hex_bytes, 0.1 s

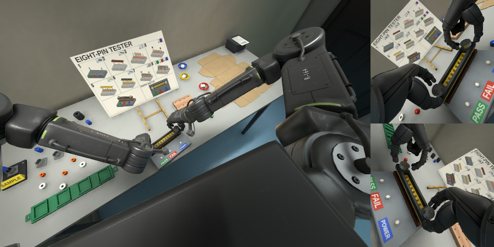R -40 549 302, 0 100 0, -93 0 38, 34, tips 13 16 104, 20 62 105, 5 62 105, -8 34 55, -18 33 50. L -153 542 206, 0 100 0, 33 0 -95, 36, tips 12 -15 104, 19 -63 106, 5 -64 105, -8 -34 55, -18 -33 50. Base. Camera 1436, 0 86 51, 100 0 0

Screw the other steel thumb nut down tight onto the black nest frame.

8008008008008008009448008008008008008008008008008008008008008008008008008008008008008CF800800800800800800800800800800800800800800800800800800
